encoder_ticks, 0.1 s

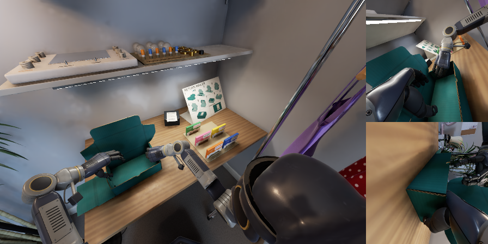R joints 37 19 -43 85 53 -56 -111, 573 -120 27, 74 0 -67, -1 100 -2, 4, tips 10 37 123, 20 56 124, 3 56 125, -12 57 121, -29 56 109. L joints -12 27 24 89 48 -91 -63, 525 66 126, 18 -38 -91, -40 82 -42, 62, tips 15 -8 125, 21 -85 125, 4 -85 126, -12 -87 121, -27 -88 109. Torso joints 580. Base. Camera 104 -43 652, 66 -40 -64, -52 -86 0
2465,2266,1562,3016,2647,1410,787,4,10,37,123,20,56,124,3,56,125,-12,57,121,-29,56,109,1906,2361,2316,3063,2590,1010,1331,62,15,-8,125,21,-85,125,4,-85,126,-12,-87,121,-27,-88,109,580,0,0,2048

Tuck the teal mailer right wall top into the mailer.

2466,2262,1563,3018,2648,1413,781,1,18,63,112,20,45,119,5,48,121,-13,55,121,-27,54,109,1906,2360,2316,3066,2590,1009,1333,62,15,-8,125,21,-85,126,4,-85,126,-13,-87,121,-27,-88,109,580,0,0,2048
